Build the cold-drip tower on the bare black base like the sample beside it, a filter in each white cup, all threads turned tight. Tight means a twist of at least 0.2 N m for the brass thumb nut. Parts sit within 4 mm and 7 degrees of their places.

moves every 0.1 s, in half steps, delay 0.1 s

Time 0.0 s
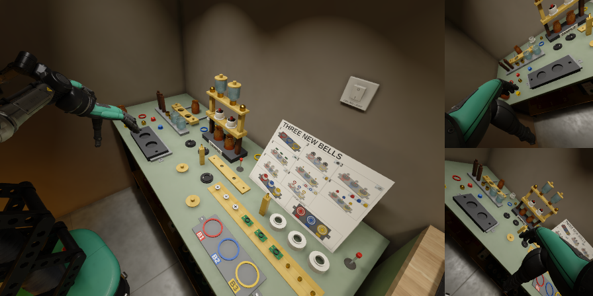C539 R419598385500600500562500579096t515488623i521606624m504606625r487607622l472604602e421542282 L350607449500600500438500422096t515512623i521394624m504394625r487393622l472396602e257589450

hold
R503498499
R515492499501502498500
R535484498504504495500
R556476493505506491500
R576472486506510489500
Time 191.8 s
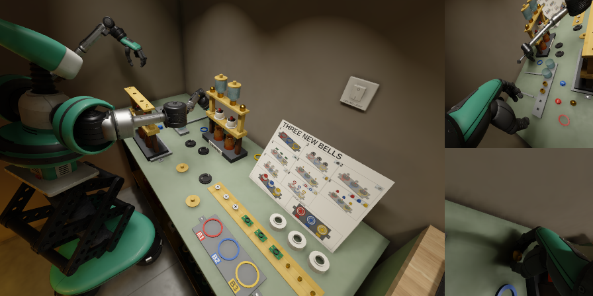C539 R500665513503599483599499512022t515527625i524564626m506565625r490540566l479539560e457604435 L382589547500600500400500504043t515482625i524424625m507424626r490460566l478461559e301587512

Rt502514497
R501498498t501513497i499494499r500500497l501501497
R500482500500498500500r500500497
R499460502500494500500l500500498
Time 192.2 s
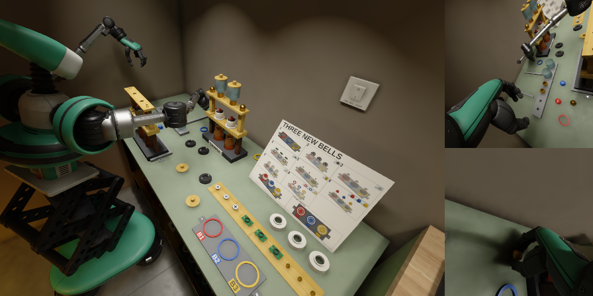C539 R500665513503599483599499512019t516530625i524565625m506564625r490540563l479539557e457604435 L382589547500600500400500504043t515482625i524424625m507424626r490460566l478461559e301587512

R495430507500482500500i499494498r500500497l500500498
R490412515500472500500
R483416528500468500500r500501497l500501498e505462498
R476430540500466500500
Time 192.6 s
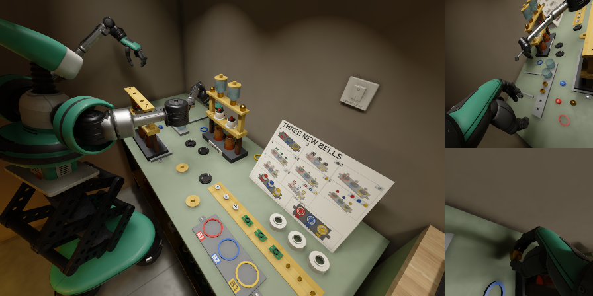C539 R499652515505599483597499524019t516530625i523564626m506564625r490540559l479540554e459600432 L382589547500600500400499504043t515482625i524424625m507424626r490460566l478461559e301587512

R468446544500464500500
R461460541500464500500r500501498l500501498
R452472525500464500500
R447480505502466501500
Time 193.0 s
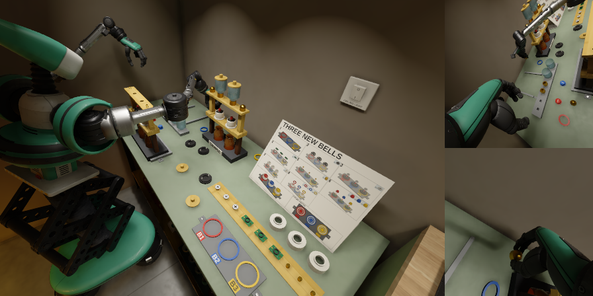C539 R493640523509598485588499548019t516530625i523565625m506564625r490541557l478541552e458594433 L382589547499600500400499504043t515482625i524424625m507424626r490460566l478461559e301587512

R444486483502466501500r499502499
R442486472500466500500
R440482462500464500500e527490446
R439474458499464502500e524486443
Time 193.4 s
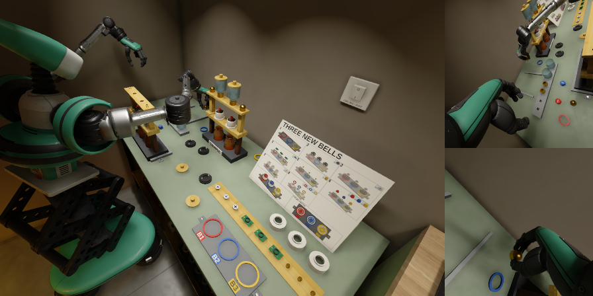C539 R481637522513598488573499569019t516530625i523565625m506564625r490543556l478541551e463594425 L382589547500600500400500504043t515482625i524424625m507424626r490460566l478461559e301587512

R438464455499468502500
R438458459499472502500
R450462473499478502500
R464470487499484502500
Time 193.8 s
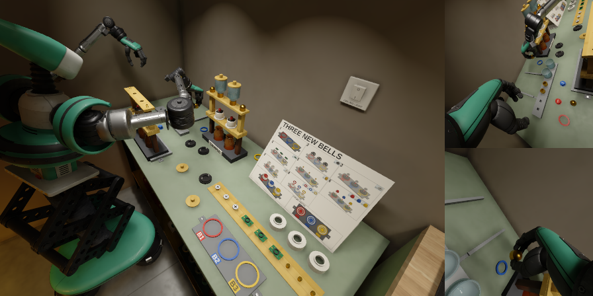C539 R468631513515598491554499584019t516530625i523564625m506564625r490543556l478541551e467592414 L382589547500600500400500504043t515482625i524424625m507424626r490460566l478461559e301587512

R482484495
R494494498
hold
hold
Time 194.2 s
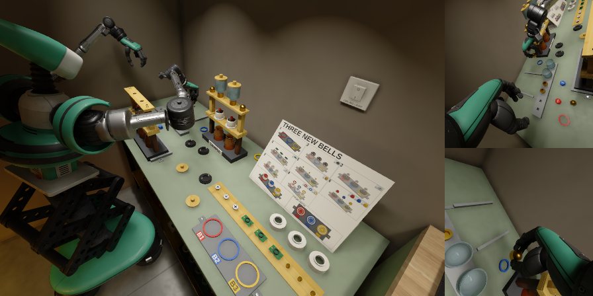C539 R463627512515598492548500588019t516530625i523564625m506564625r490543556l478541551e468591413 L382589547499600500400499504043t515482625i524424625m507424626r490460566l478461559e301587512

R500498500
R500490500 L499490497
R501478498e497498501 L499478497e510492495
R499466497501500498500e494494500 L500466496e514482490
R499458497e491488501 L498456495503500499500e514470486
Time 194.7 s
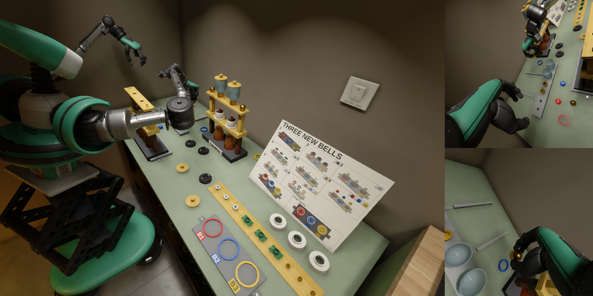C539 R463625512515598492548500588019t516530625i523564625m506564625r490543556l478541551e467591413 L381587547499600500400499504043t515482625i524424625m507424626r490460566l478461559e302586512

R499450497e489480502 L498450495e515460482
R499450497502500501500e487472499 L499452497e515454482
R500454500e488468498 L500456500e513452482
R500460500t499512496i500494498e487468499 L500460500e511454483
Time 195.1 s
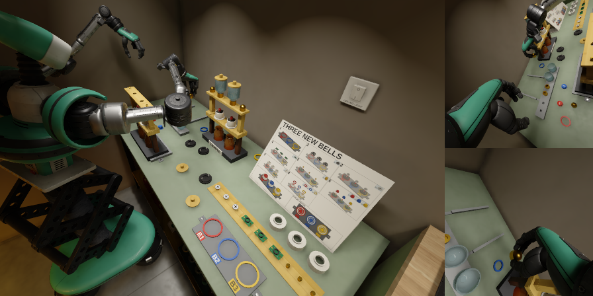C539 R463615511516598493548499588019t516530625i523564625m506564625r490543556l478541551e465586413 L381577546500600501400500504043t515482625i524424625m507424626r490460566l478461559e305578508

R500456500e487464499 L500458500e509450482
R498456499e487462499 L500456500e509448482
R498456499e487462499 L498456499e509448482
R501454498e487464499 L498456499e511448483
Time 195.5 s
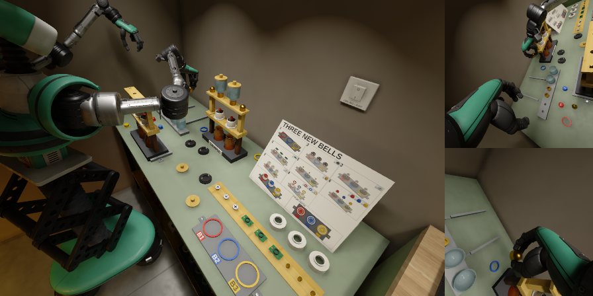C539 R463605512516598493548499588019t515530624i524564625m507564625r490543556l478541551e462579413 L381567547500600501400500504043t515482625i524424625m507424626r490460566l478461559e307567505

R500454500e487462499 L500454500e511446483
R500456500t502512497m499494498e487462499 L500458500e511446483
R500456500e489462502 L500456500e511444483
R500456500e489464502 L500456500e510444485
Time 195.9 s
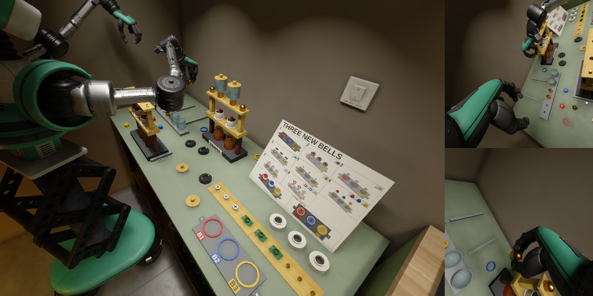C539 R463595511516598493548499588019t515530624i524564625m506564625r490543556l478541551e460571413 L381558547500600501400500504043t515482625i524424625m507424626r490460566l478461559e309556501

R500456500e489464502 L500456500500500500500e510444485
R498456499e489464502 L500456500e512446485
R500458500e489464502 L499458502e512448485
R500456500500500500500e488466504 L500458500e512446485
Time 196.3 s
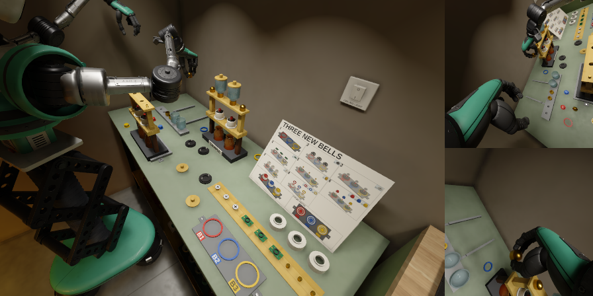C539 R463586512516598493548499588019t515530624i524564625m506563625r490543556l478541551e457563413 L381548547500600501400500504043t515482625i524424625m507424626r490460566l478461559e311544498

R500458500e488468504 L500458500499500502500e509446486
R500460500e488470504 L500462500e511450487
R501470498497500501500e488474504 L500468500e508460490
R500478500e488482504 L502478501e505472493
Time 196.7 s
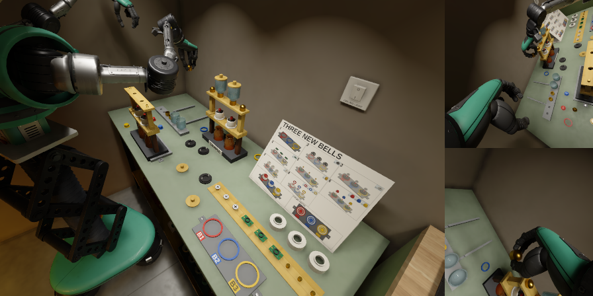C539 R463577512516598493547499588019t515530624i524564625m506563625r490543556l478541551e455556413 L381539547500600501400499505043t515482625i524424625m507424626r490460566l478461559e314533494

R500490500e490500503 L501490503e506486496
Re495508502 L499498502
R500500500
hold
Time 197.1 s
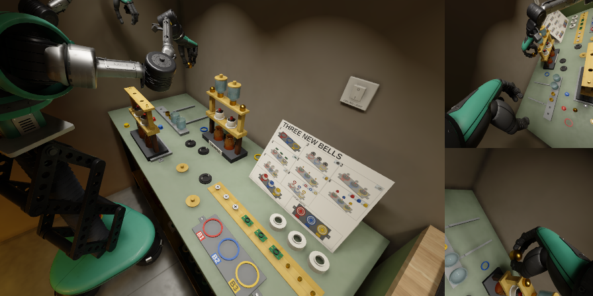C539 R463575512516598491547500588019t515530624i524564625m506563625r490543556l478541551e453555414 L382537547500600501400499505043t515482625i524424625m507424626r490460566l478461559e315529493

hold
hold
B498500497
B493499486
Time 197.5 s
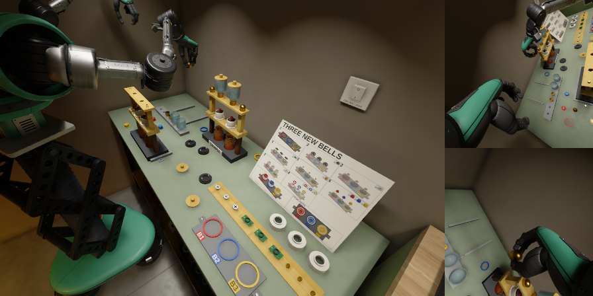C539 R463575512516598492547500588019t515530624i524564625m506563625r490543556l478541551e453555414 L382537547499600501400499505043t515482625i524424625m507424626r490460566l478461559e315529493

B485498471
B478497456
B472497445
B467497436
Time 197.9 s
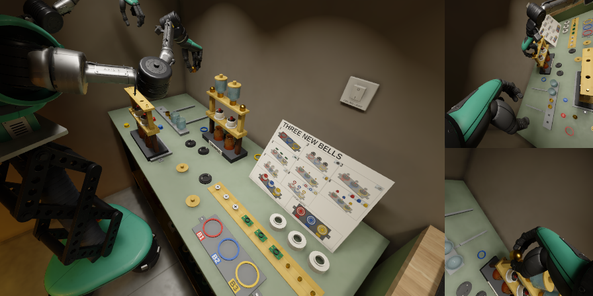C539 R472575493515598490556500583019t515530624i524564625m506563625r490543556l478541551e452555400 L394537537500600500401499514043t515482625i524424625m507424626r490460566l478461559e321529490

B464497430
B463497427
B464497428
B466497433
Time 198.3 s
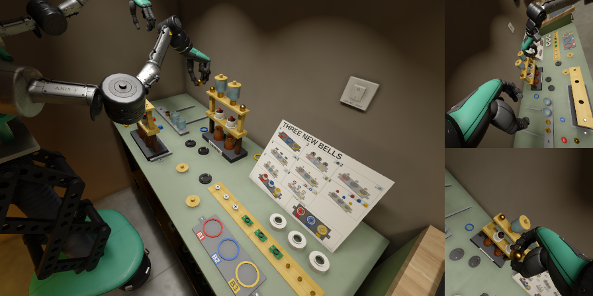C539 R483575448512598487572500570019t515530624i524564625m506563625r490543556l478541551e445555363 L415536507500600501406499534043t515482625i524424625m507424626r490460566l478461559e334529478

B470498441
B476498451
B483498465
B490498480
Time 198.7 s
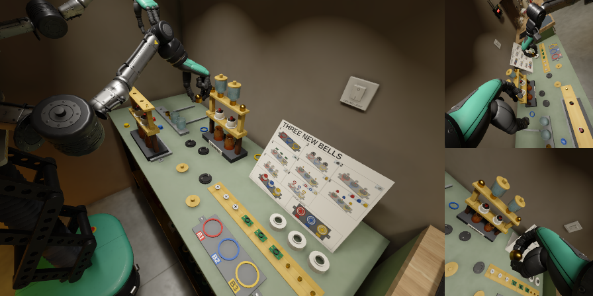C539 R484574412510598486582500557019t515530624i524564625m506563625r490543556l478541551e432555333 L427536481500600501413499549043t515482625i524424625m507424626r490460566l478461559e343529465

hold
hold
hold
hold
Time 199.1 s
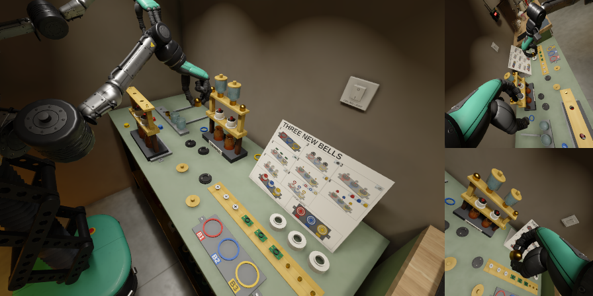C539 R485575408510598485583500555019t515530624i524564625m506563625r490543556l478541551e429555327 L429537478500600501414499551043t515482625i524424625m507424626r490460566l478461559e345529462

hold
hold
hold
hold
